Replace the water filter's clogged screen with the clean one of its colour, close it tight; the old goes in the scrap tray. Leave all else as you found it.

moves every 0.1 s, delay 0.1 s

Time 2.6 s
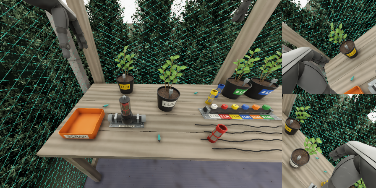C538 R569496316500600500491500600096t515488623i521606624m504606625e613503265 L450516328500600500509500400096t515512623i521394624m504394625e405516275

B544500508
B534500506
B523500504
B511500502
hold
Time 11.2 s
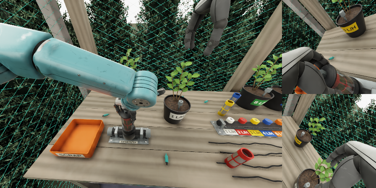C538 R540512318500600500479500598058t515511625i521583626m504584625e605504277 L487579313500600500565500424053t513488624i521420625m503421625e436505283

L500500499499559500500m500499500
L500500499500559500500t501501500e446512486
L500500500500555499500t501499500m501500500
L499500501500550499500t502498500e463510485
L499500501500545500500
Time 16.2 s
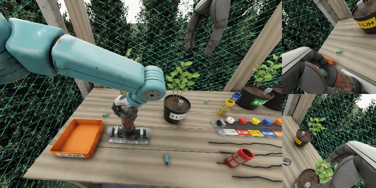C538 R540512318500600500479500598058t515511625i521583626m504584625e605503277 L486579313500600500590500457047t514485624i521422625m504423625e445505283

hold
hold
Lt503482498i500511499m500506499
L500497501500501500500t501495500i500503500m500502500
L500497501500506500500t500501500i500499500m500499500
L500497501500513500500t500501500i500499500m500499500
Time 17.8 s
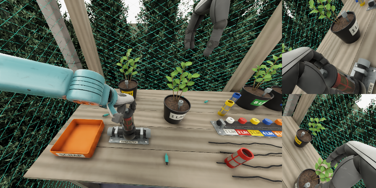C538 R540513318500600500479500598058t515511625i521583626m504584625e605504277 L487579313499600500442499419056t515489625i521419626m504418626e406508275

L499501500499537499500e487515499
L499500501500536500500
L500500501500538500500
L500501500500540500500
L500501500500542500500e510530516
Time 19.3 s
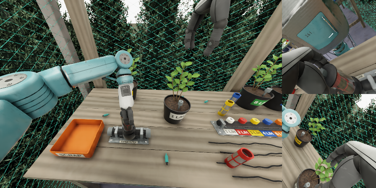C538 R540512318500600500479500598058t515511625i521583626m504584625e605504277 L487579313501600500474500597055t515488625i521419626m504418626e432534292

hold
L500500500500499500500t500497500i500504500m500504500
Lt500495500i500505500m500505500e499496499
L500500500500498500500i500500499m500505500
L500499500500493501500t500500499i500501500m500501500
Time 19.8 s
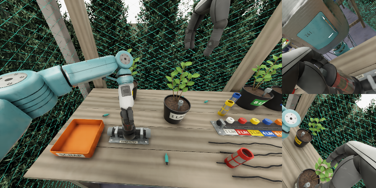C538 R540513318500600500479500598058t515511625i521583626m504584625e605504277 L487579313500600500474500597051t515486625i521420626m504421626e432534292

L500499500500473500500t500492499i500507499m500503499
L499498501501452500500t501482497i500513498m500506498e454496490
L499498500501441500500t502476496i499516498m500508498
L499497500500439500500i499516498e446489478
L499496500500440499500t503476495i499517497m500510498
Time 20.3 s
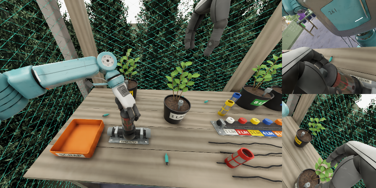C538 R540512318500600500479500598058t515511625i521583626m504584625e605504277 L487579313499600501417499556047t514484624i521421625m504422625e416532288

L500496500500442499500e464474475
L500496500500449498500e478463477
L500496500501457498500t503477495m501509498e491459480
L500496500501460499500e502457483
L501496500500462500500e510455485
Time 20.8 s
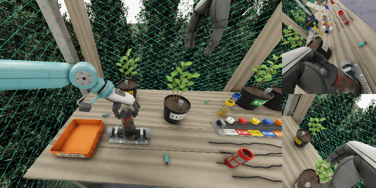C538 R540512318500600500479500598058t515511625i521583626m504584625e605504277 L486578313500600500406500467047t515484624i521422625m504423626e401517276

L501496499500464500500e514463489
L501496499500465499500e510482496
L501497500500462499500e506505507
L501497500500454500500e512511515
L501496500500447500500
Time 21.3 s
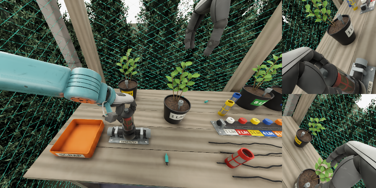C538 R540512318500600500479500598058t515511625i521583626m504584625e605504277 L486579313500600499448499415047t515484624i521422625m504423626e406505273

L501496500501443500500
L501496501501440500500t504476495e555486513
L501496501501439500500e558490511
L501496501500439501500e556497509
L501496501500439501500e550504508
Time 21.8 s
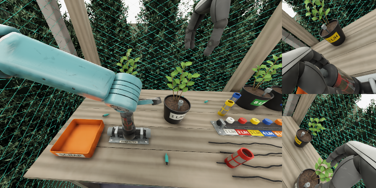C538 R540512318500600500479500598058t515511625i521583626m504584625e605504277 L486578313501600500549500413047t514485624i521423625m504423626e428503281

L501496501500444501500e540509507
L501496500500466501500e523505503
L500496501500487500500
L500496501500497500500t506475495
hold
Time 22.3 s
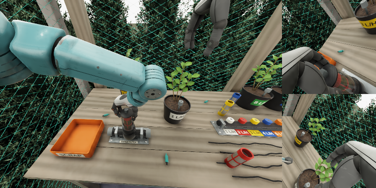C538 R540513318500600500479500598058t515511625i521583626m504584625e605504277 L487578313501600500591500459047t514485624i521423625m504423626e445505284

Lt504482497i499511498m500506498
Lt501495500i500503500m500502500
L500496501500502500500t500501500i500499500m500499500
L500497501500506500500t500501500i500499500m500499500
L500499500499514500500t500501500i500498500m500498500
L500500499499532501500t500501500i500498500m500497500
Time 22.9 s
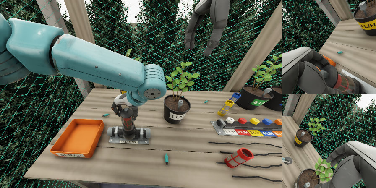C538 R540513318500600500479500598058t515511625i521583626m504584625e605504277 L486578314500600501589500455051t513487625i521421626m504422626e444505283

L500501499499550500500t500503500i500496500m500496500e464493494
L500501499499558500500i500498500
L499501499500559500500
L500501499500559500500t501500500e444509489
L500500499500558500500t501499500
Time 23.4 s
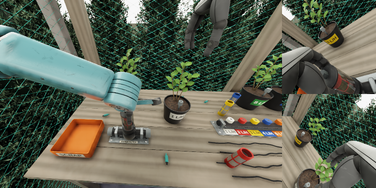C538 R540513318500600500479500598058t515511625i521583626m504584625e605504277 L487578313500600500525500403058t513490625i521418626m504418626e425504281

L500500500500554500500t501498500e452515486
L499501501499549499500e465510486
L499501501499544499500t501499500
L500499501500539499500
L500500501500537500500e489517501
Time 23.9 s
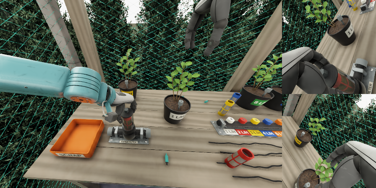C538 R540512318500600500479500598058t515511625i521583626m504584625e605504277 L486578313500600500435500424056t514489625i521418626m504418626e403509274

L500501501500537500500
L500501501500538500500
L499501500500540500500e503531513
L500501500500545500500
L501501500501552500500
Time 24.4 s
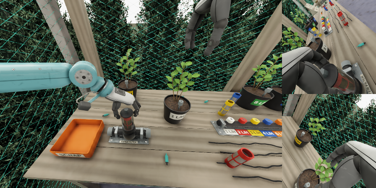C538 R540512318500600500479500598058t515511625i521583626m504584625e605504277 L486578313500600499401500484056t515489625i521418626m504418626e400523277

L500501500501558500500e538521525
L500500500500560500500m501500499
L501500500500560501500e555506521
L501501500501559501500
L500500500501548501500
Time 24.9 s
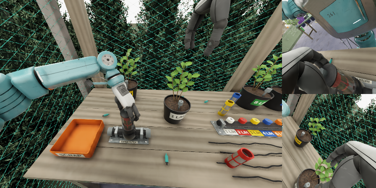C538 R540512318500600500479500598058t515511625i521583626m504584625e605504277 L487578313501600499435501576056t515489625i521418626m504418625e420533289

L500500500500526501500
hold
L499501500501501501500
hold
hold
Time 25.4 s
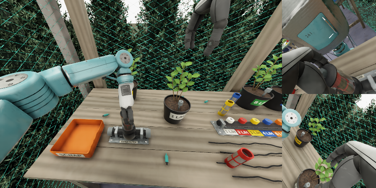C538 R540512318500600500479500598058t515511625i521583626m504584625e605504277 L487579313500600499475501597056t515489625i521418626m505418625e432534292

Lt500495500i500505500m500505500
L500500500500499500500
L500500500500497500500i500505500m500505500
L500500500500493500500t500500499i500501500m499500500e494496499
L500499501500473500500t501491499i500506499m500502500
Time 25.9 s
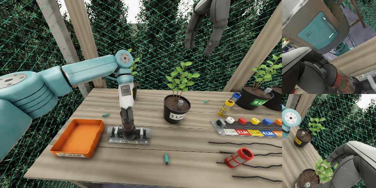C538 R540512318500600500479500598058t515511625i521583626m504584625e605504277 L487579313500600500473500596050t515486625i521421626m505422625e432534292

L499498501501452500500t502481497i500511498m500505499e453497489
L499497500500442500500t502476495i499516497m500508498
L499497500500440500500e447488478
L500496500500440499500t503477495i499518497m500509498
L500495500501442499500e462474474
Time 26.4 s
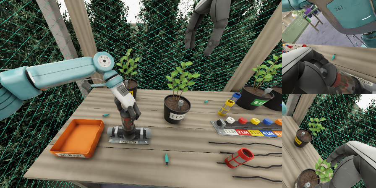C538 R540512318500600500479500598058t515511625i521583626m504584625e605504277 L486578313499600500412499547047t514483624i521421625m504422625e411531285

L500495500500449499500e478463477
Re499499500 L501495500500456499500e490459480
L501495500501460499500e500458483
L500496500501462499500e509457485
L500496500501464499500e514464489
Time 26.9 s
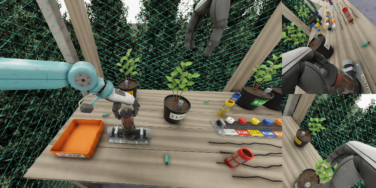C538 R540512318500600500479500598058t515511625i521583626m504584625e605504277 L486578313499600499408499460047t515484624i521422625m504423625e401514274

L501496500500464500500e510485498
L501496500500460500500e507507509
L501496500500453499500e515510515
L501496500501446499500
L501496501501442500500
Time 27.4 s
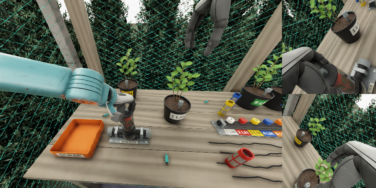C538 R540512318500600500479500598058t515511625i521583626m504584625e605503277 L486578313500600499458499409047t515484624i521422625m504423625e407508275

L501496501500440500500e556486513
L500496501500439500500e557489510
L500496501501439501500e555495508
L500496501500439501500e551499505
L500496500500446501500e541502503
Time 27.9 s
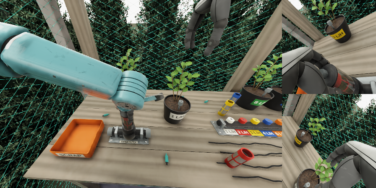C538 R540512318500600500479500598058t515511625i521583626m504584625e605503277 L486578313501600500560499420047t514485624i521423625m504423625e434503282

L500496500500468501500t505475495i499515497m501507498
hold
L500496500500498500500
hold
hold
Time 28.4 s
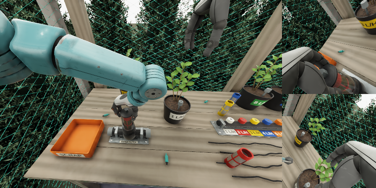C538 R540513318500600500479500598058t515511625i521583626m504584625e605504277 L487578313500600500591500459047t514485624i521422625m504423625e445505283

Lt503483498i500510499m500505499
L500496501500501500500t501496500i500502500m500501500
L500496501500506500500t500501500i500499500m500499500
L500497501499513500500t500501500i500499500m500499500
L500499500499531500500t500501500i500498500m500498500
L500501500499548500500t500502500i500498500m500497500e465491493
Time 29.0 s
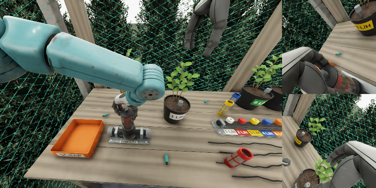C538 R540513318500600500479500598058t515511625i521583626m504584625e605504277 L487577314500600500584500446052t514487624i521421626m504421626e443504283

L499501499500557500500t500503500i500498500m500497500
L499501499500559500500
L500501499499559500500e442510490
L500501499499558500500
L500501499500555500500t501499500e453516487
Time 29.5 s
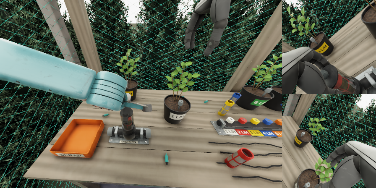C538 R540512318500600500479500598058t515511625i521583626m504584625e605504277 L487577313500600500495500400057t514490625i521419626m504418626e420503279

L499501500500550499500e463511486
L499501500499545499500
L500500501500540499500t501499500
L500501501500537500500e490516501
L500501501500536500500t500499500
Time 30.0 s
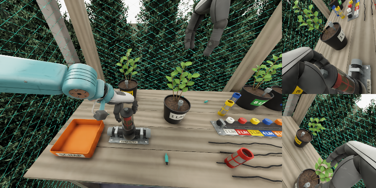C538 R540512318500600500479500598058t515511625i521583626m504584625e605504277 L487577313500600500421500438056t515489625i521419626m504418626e402511274

L500500501500538500500
L499501500500541500500e502531513
L499501500500544500500
L501501500500551500500
L501501500500557500500e536523524
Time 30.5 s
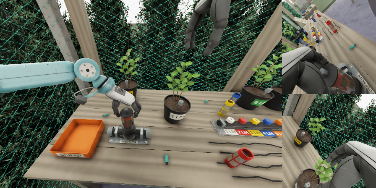C538 R540512318500600500479500598058t515511625i521583626m504584625e605503277 L486578313500600500400500508056t515489625i521418626m504418626e402525279

L500501500501560500500
L500500500501560500500e553507521
L500501500500560501500
L500501500501550501500
L500501500501528501500
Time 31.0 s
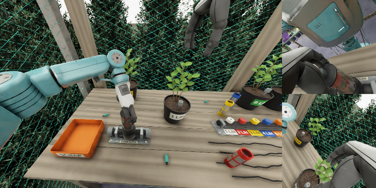C538 R540513318500600500479500598058t515511625i521583626m504584625e605504277 L487578313501600499460501592056t515489625i521418626m504418626e425534290

L500500500
hold
hold
Lt500496500i500504500m500505500
Lt500495500i500505500
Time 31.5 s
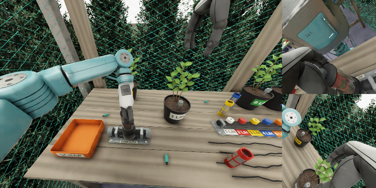C538 R540513318500600500479500598058t515511625i521583626m504584625e605504277 L487578313500600500474500597055t515488625i521418626m504418626e432534292

L499500500500498500500t500495500i500501500m500506500
L499500500500493500500t500500499i500501500m500501500e493496499
L500499501500473500500t501491499i500507499m500503499
L500499501500452501500t502482497i500513498m500506498
L499498500500441500500t502476496i499516497m501509498e444495483
